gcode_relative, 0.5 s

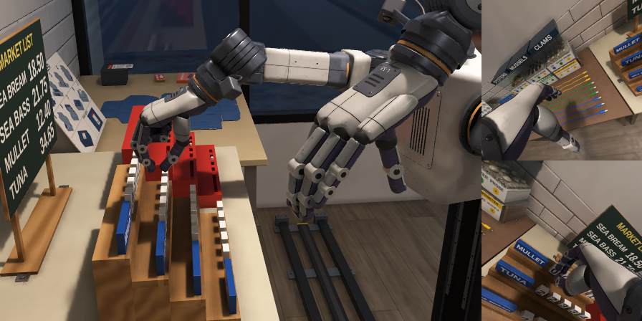R 646 37 253, 17 -4 -98, 97 -19 18, 6, tips 16 38 122, 23 59 124, 6 60 123, -10 40 63, -21 39 56. L 511 432 365, 0 0 -100, -100 0 0, 96, tips 15 12 123, 21 -106 124, 4 -106 125, -13 -107 122, -28 -104 102. Camera 778 891 620, -28 -88 -39, -95 31 -1

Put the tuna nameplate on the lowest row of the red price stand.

T1 G91 G1 X13.3 Y58.9 Z-45.6 A-0.4 B-1.4 C-1.4 S22.3
T1 M100 (thumb) -0.6 -5.7 1.4
T1 M100 (index) 0.6 3.3 0.6
T1 M100 (middle) 0.0 3.1 1.1
T1 M100 (ring) 0.1 -0.2 2.9
T1 M100 (little) -0.3 0.0 1.2
